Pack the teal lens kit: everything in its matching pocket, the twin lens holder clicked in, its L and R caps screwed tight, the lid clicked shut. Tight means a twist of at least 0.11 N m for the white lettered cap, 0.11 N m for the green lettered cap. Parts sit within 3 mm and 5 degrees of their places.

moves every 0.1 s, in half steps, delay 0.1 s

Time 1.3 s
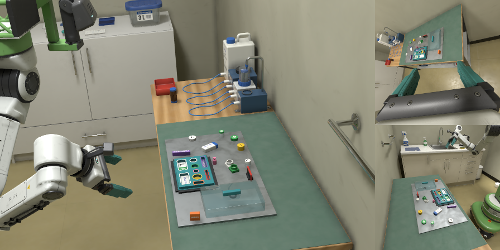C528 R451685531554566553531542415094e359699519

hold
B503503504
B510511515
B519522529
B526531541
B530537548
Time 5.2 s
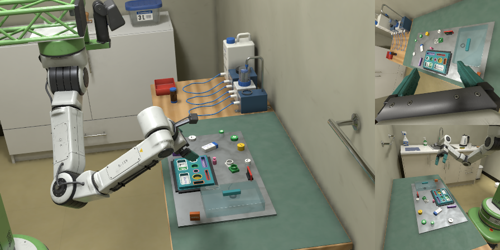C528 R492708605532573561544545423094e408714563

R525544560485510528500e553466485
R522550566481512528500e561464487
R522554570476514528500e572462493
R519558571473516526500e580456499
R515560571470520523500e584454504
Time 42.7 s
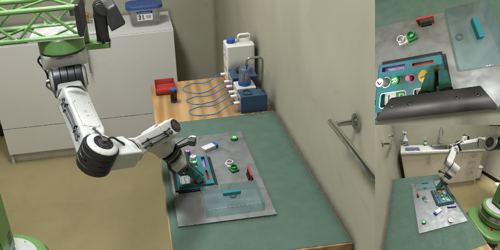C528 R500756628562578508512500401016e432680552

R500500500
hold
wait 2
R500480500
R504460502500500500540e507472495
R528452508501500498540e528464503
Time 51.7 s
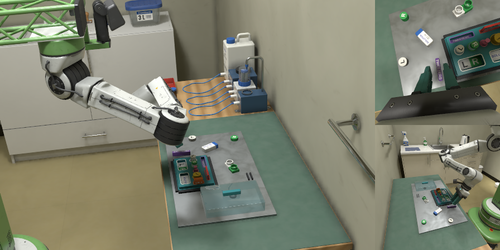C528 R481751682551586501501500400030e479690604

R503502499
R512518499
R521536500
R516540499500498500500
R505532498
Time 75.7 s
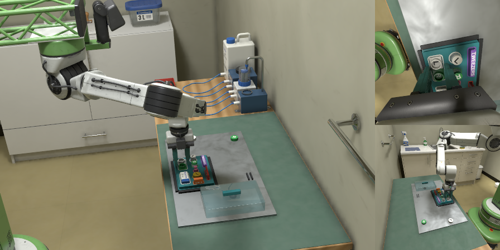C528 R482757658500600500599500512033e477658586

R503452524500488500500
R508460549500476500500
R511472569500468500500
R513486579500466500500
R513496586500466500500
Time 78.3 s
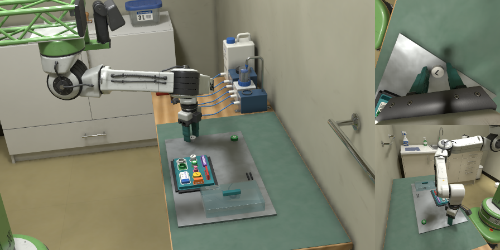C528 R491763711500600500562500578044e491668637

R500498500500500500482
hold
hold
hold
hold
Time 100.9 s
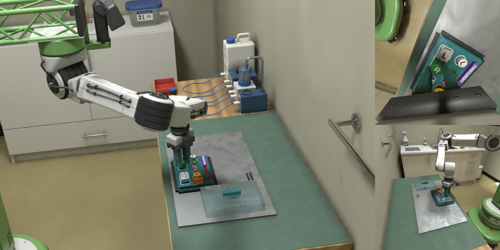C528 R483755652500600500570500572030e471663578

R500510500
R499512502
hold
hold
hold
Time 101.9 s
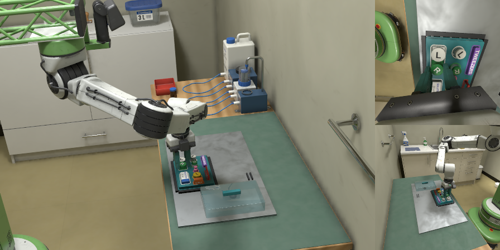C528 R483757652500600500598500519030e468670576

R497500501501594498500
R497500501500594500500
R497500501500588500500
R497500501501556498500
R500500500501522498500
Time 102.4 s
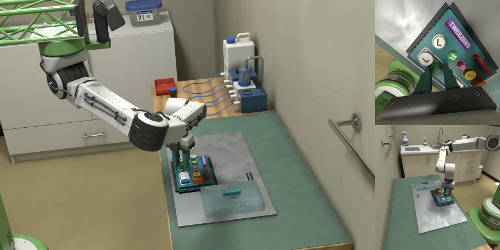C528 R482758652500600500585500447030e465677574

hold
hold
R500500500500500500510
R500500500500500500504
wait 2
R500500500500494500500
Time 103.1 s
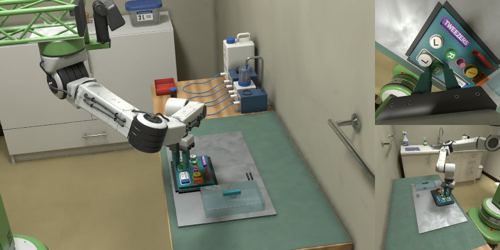C528 R482758652500600500584500445035e465678574

R500500500500462500500
R503500499500426500500
R503498499500408500500e513468505
R503498499500404500500
R502500501500404500500
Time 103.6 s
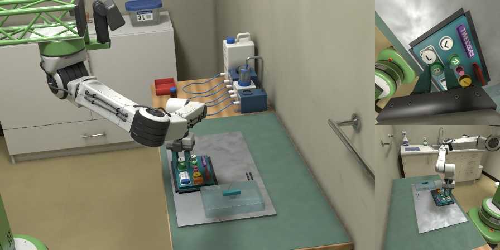C528 R483758652500600500600500495034e468671575

R504500502500406500500
R502500501500406500500
R502498501500412500493e509476505
R502498501500442500500
hold
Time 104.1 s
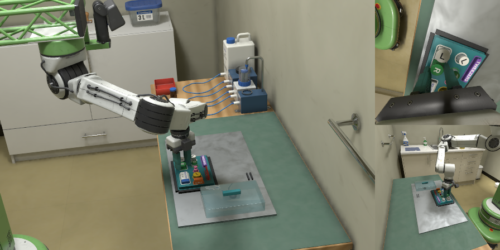C528 R483758652500600500572500569034e471665578

hold
hold
hold
R499500502502500501495
hold
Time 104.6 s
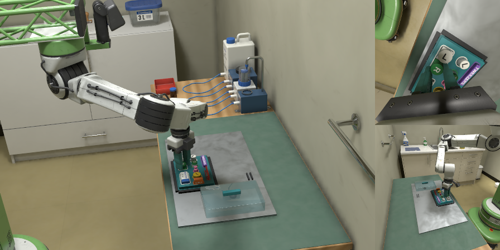C528 R484758652500600500569500572029e471665578

R499500502500506500500
R498500499500538500500
R496500498500574500500
R496500498500592500500
R496500500500594500500e484534487
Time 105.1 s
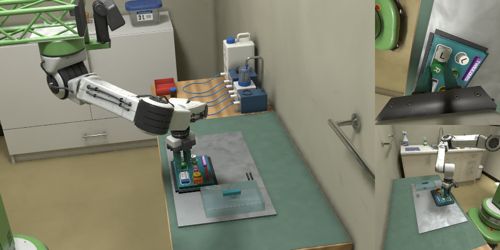C528 R483758652500600500590500544029e469668577

R496500500500594500500
R497500501500596500500
R497500501500596500500
R497500501498590499500
R500500500499556497500
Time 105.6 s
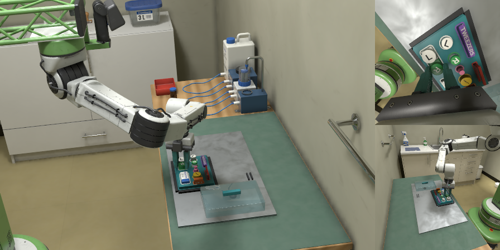C528 R482758652499600500592501461029e466676574

R500500500499522497500
hold
R500500500500500500500
hold
hold
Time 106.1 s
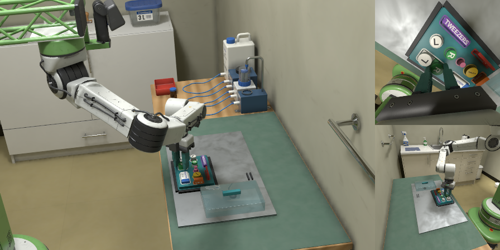C528 R482758652500600500584501445029e465677574

R500500500498500499510
R500500500498500499505
hold
hold
R500500500500494500500
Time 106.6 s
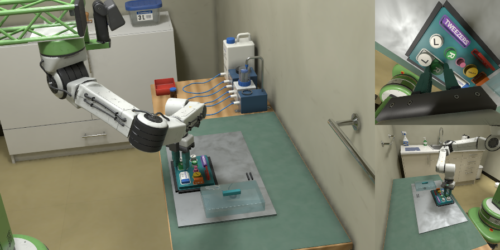C528 R482758652500600500584500445039e465677574

R501500498500462500500e503492499
R503500499500426500500
R503498499500408500500
R503498499500404500500
R503500499500404500500
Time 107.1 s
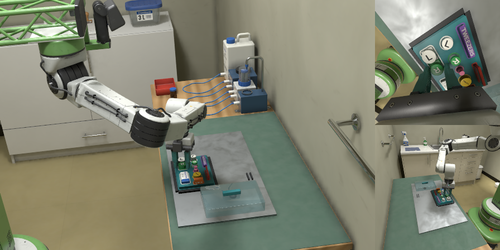C528 R483758652500600500600500495034e468671576

R504500502500406500500
R504498502502406501500e510474507
R502498501500412500492
R500500500500444500500
R499500502500478500500
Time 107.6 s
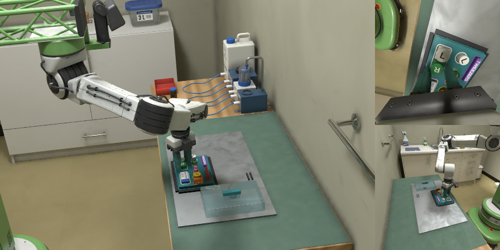C528 R483758652500600500576500565034e471665578

hold
R500500500500506500500
R498500499500538500494
R496500498500574500500
R496500498500592500500e486532488
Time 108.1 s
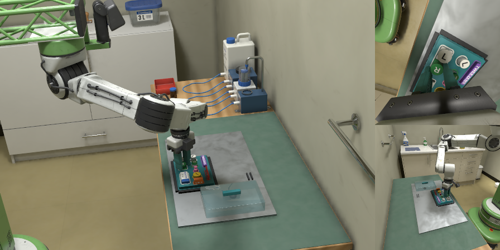C528 R483758652500600500581500559030e470666577

R496500500500594500500
R497500501500594500500
R497500501500596500500
R497500501500596500500
R497500501500590500500e483538493
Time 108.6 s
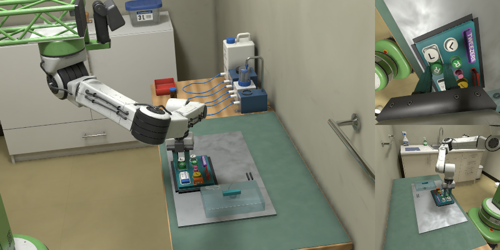C528 R482758652500600500597500477030e466675575

R500500500500556500500
R500500500500522500500
hold
hold
R500500500498498499510
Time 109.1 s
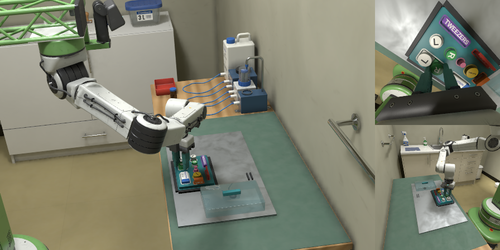C528 R482758652500600500584501445030e465678574

R500500500498500499504
hold
hold
hold
hold
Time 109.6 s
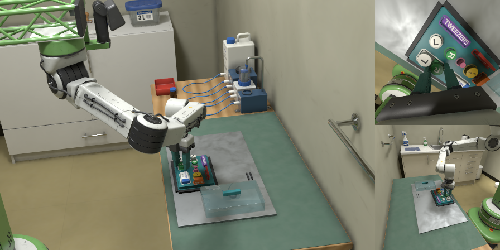C528 R482758652500600500584500445034e465678574

R500498500500492500500
R501498498500460500500
R503500499500426500500
R503500499500410500500
R503498499500406500500
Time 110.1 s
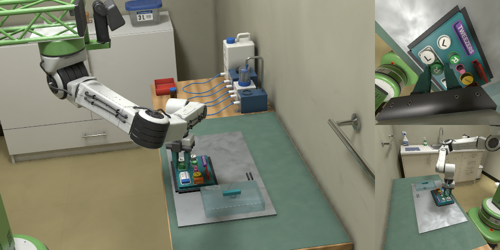C528 R483758652500600500599500486034e467673575

R503498499500404500500
R504500502500404500500
R501500503502406501500e510476507
R502498501500412500493
R502498501500444500500
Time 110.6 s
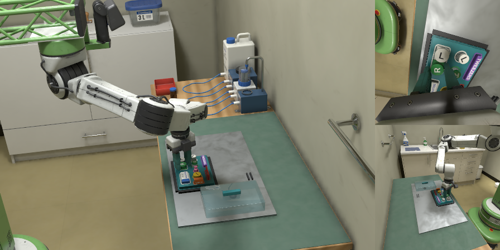C528 R483758652500600500576500565034e471665578

R502498501500478500500
hold
R498500499
R498500499500500500494
R498500499500506500500
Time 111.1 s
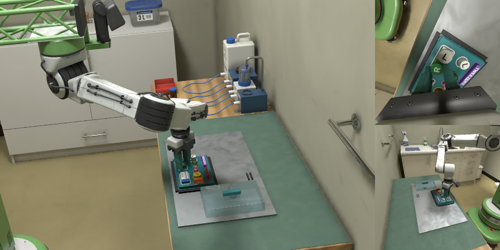C528 R484758652500600500569500573030e471664578

R498500499500540500500
R496500498500574500500
R496500500500592500500e486534488
R496500500500594500500
R497500501500594500500
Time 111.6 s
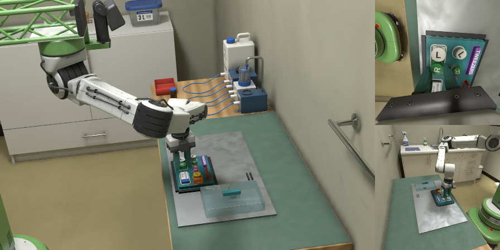C528 R483758652500600500598500520030e468670576

R497500501500596500500
R497500501500596500500
R497500501501588498500e483536493
R499500502501556498500
R500500500498522499500
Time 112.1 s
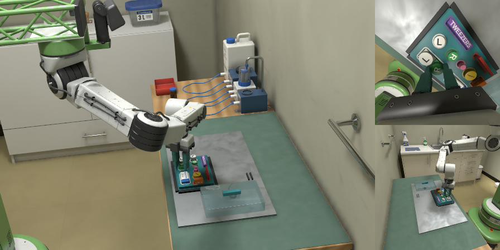C528 R482758652500600501585500447030e465678574

hold
hold
R500500500500500500510
R500500500500500500504
hold
hold
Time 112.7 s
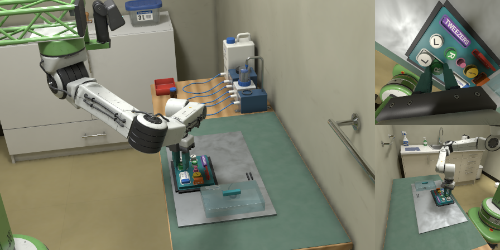C528 R482758652499600500584501445030e465678574

hold
R500500500
R500500500500494500500
R501500498500462500500
R503500499500426500500
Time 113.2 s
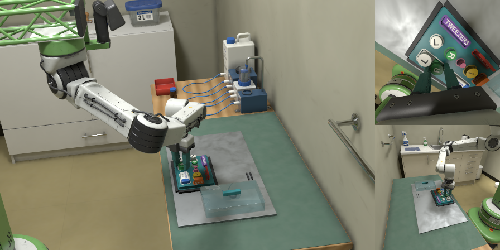C528 R482758652500600500586500449034e465677574

R504498500501408498500
R503498499500406500500
R502498501500406500500
R502500501500404500500e512476511
R502500501500404500500
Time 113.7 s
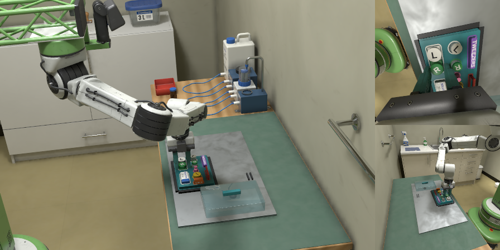C528 R483758652500600500596500529034e469668577

R502500501500412500493
R502498501500444500500
R502498501500478500500
hold
hold
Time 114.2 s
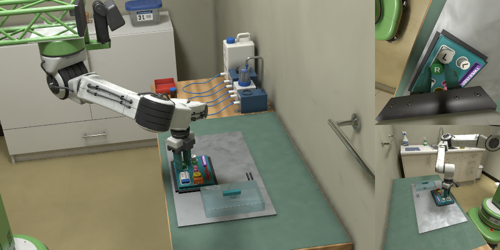C528 R484758652500600500569500573030e471664578

R498500499500502500495
R498500499500508500500
R498500499500538500500
R496500498500572500500
R496500498500592500500
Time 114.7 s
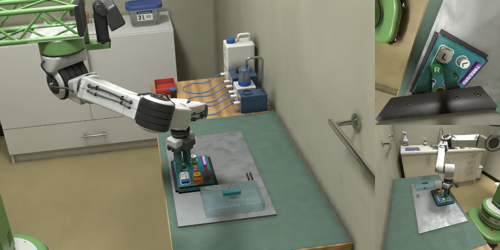C528 R483758652500600500576500564029e471665578

R496500500500596500500e484536487
R496500500500596500500
R497500501500596500500
R497500501500596500500
R497500501500590500500
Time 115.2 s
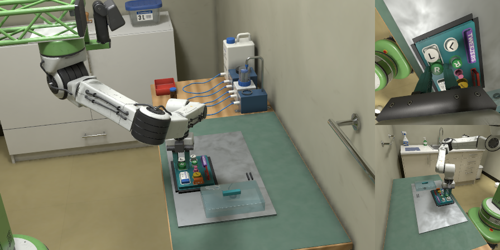C528 R482758652500600500597500478030e466675575

R497500501500560500496
R500500500500526500494
hold
hold
hold
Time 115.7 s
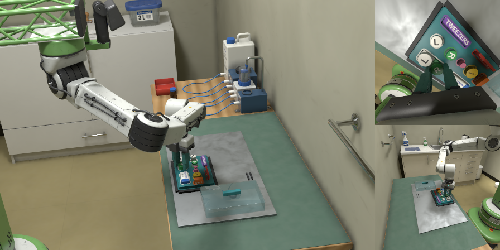C528 R482758652500600500584500446029e465677574

hold
hold
R500500500500502500510
R500500500500502500505
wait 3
R500500500
hold
hold
R500482500
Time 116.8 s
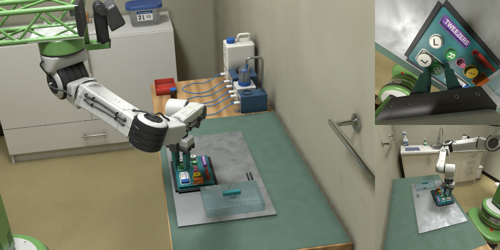C528 R482758652500600500584500445034e465677574

R500466500
R500458500
R501460498500502500496
R516458479500512500500e487480482
R533460459500524500500e475482471
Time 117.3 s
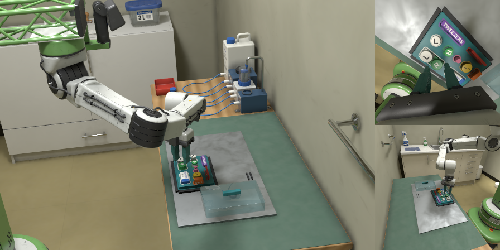C528 R483750651500600500583500444034e465671572

R551472438500534500500
R563488427500536500500
R569498421500538500500
R570500419500538500500
R567498420498538499500
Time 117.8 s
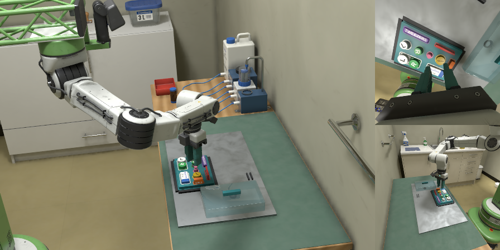C528 R498745634500600500562500421030e456669564

R567498420498538499500
R567500420500538500500
R567502420500538500500
R564502425500536500500
R560504430499534497500
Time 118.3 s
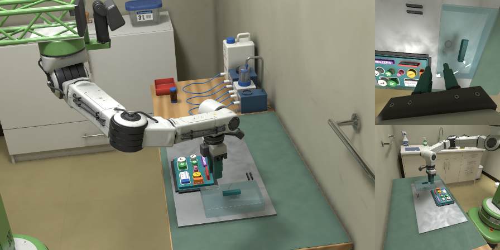C528 R515745613499600500531500405030e454669562

R545508445499528497500
R531512462498520499500
R516510483500510500500
R506504494
hold
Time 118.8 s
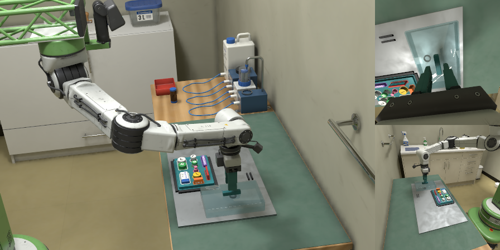C528 R524747602500600500513500401030e454670562

hold
R499516502
R499534502
R499538502
R500528500
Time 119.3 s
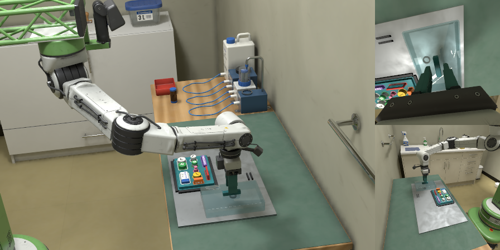C528 R524752602500600500513500401030e455673563

R500516500
hold
hold
R500498500500500500470
hold
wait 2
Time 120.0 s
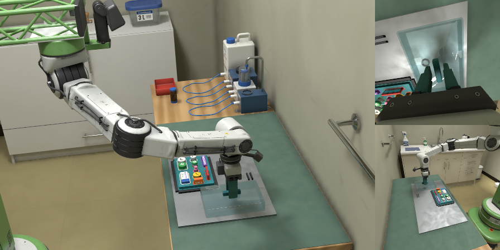C528 R525755602500600500513500401030e455674564

hold
hold
hold
hold
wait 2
R498478499
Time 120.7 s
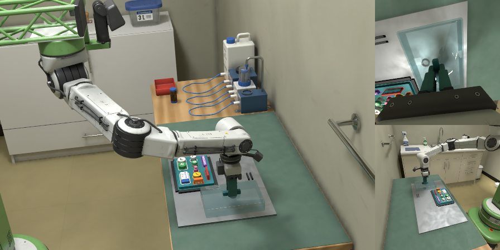C528 R525755602500600500513500401013e455674564

R498458499e497484494
R500446500
R498448504500496500500
R488452519500478500500
R474458536500456500500
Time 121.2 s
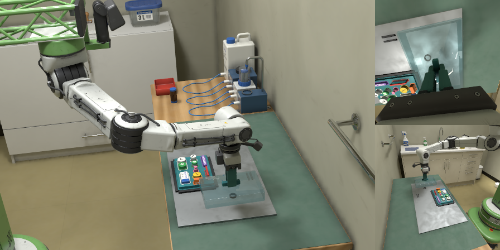C528 R523743604500600500519500402013e454668562

R463472553500442500500
R454486562500438500500
R451494567500438500500
R451498567500438500500
R453500568500438500500
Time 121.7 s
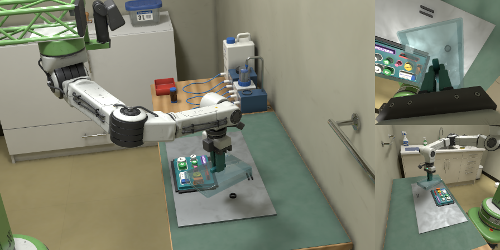C528 R512739619501600500568499427013e455665562

R453500568499438502500
R451498567499438502500
R451498567502438501500
R451502567502438501500
R454508566500438500500e527510526
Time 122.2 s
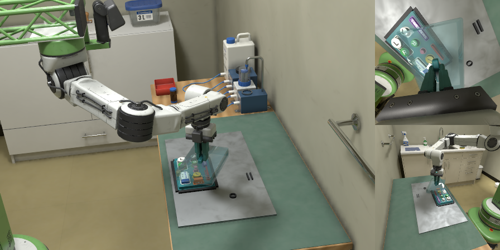C528 R499739637500600500597500475013e460664566

R458520557500442500500
R465532545500448500500
R480542526500468500500
R494542511
R499526502
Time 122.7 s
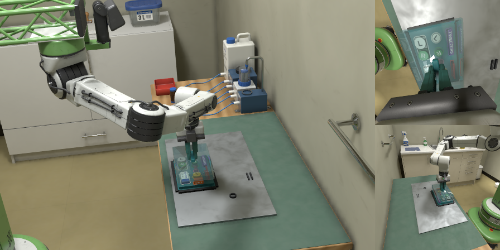C528 R492748647501600500599499512013e465669572

R500508500500500500500
hold
hold
R500502500
R500504500
R500508500
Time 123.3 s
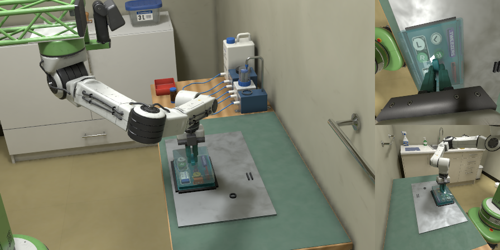C528 R493749647501600500599499512013e465670572

R500508500
R500510500
R500510500
R500506500
hold
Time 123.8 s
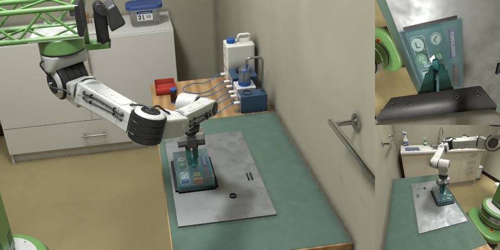C528 R493752647500600500599500512013e465671572

hold
R500506500
R500514500
R500518500
R500524500500500500500
